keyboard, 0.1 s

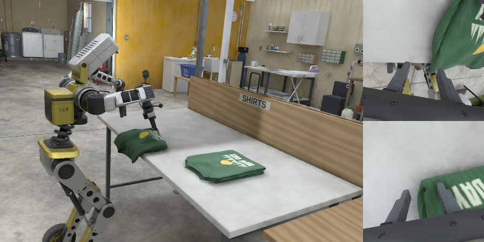R -134 618 1999, 32 94 11, 32 0 -95, 51. L -342 552 2011, 21 91 -36, 46 -41 -79, 50. Base. Camera 1465, 2 27 96, 100 -8 0

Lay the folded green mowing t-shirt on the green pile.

R> f4
